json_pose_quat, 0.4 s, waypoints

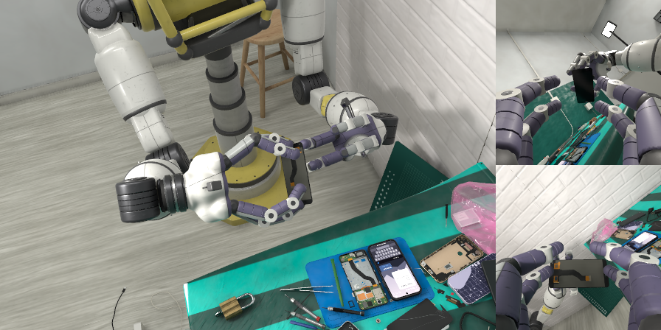R 836 -141 215, 24 96 -13, 75 -27 -60, 51, tips 29 -42 232, 29 35 231, -29 70 235, -29 -70 235. L 755 -2 147, 32 -80 51, -51 -60 -62, 75, tips 29 50 235, 29 -50 235, -29 -50 235, -29 50 234. Camera 1423 -423 1011, -63 20 -75, 44 89 -13
{"right": {"position": [0.836, -0.141, 0.215], "rotation": [0.551, -0.711, -0.247, -0.361], "gripper": 0.051, "thumb": [0.029, -0.042, 0.232], "index": [0.029, 0.035, 0.231], "middle": [-0.029, 0.070, 0.235], "ring": [-0.029, -0.070, 0.235]}, "left": {"position": [0.755, -0.002, 0.147], "rotation": [0.167, 0.268, -0.415, 0.853], "gripper": 0.075, "thumb": [0.029, 0.050, 0.235], "index": [0.029, -0.050, 0.235], "middle": [-0.029, -0.050, 0.235], "ring": [-0.029, 0.050, 0.234]}}

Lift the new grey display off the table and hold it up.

{"right": {"position": [0.815, -0.096, 0.214], "rotation": [0.619, -0.641, -0.284, -0.353], "middle": [-0.029, 0.045, 0.232], "ring": [-0.029, -0.045, 0.232]}, "left": {"position": [0.770, -0.041, 0.171], "rotation": [0.169, 0.271, -0.413, 0.853], "index": [0.029, -0.051, 0.235], "middle": [-0.029, -0.051, 0.235], "ring": [-0.029, 0.050, 0.235]}}
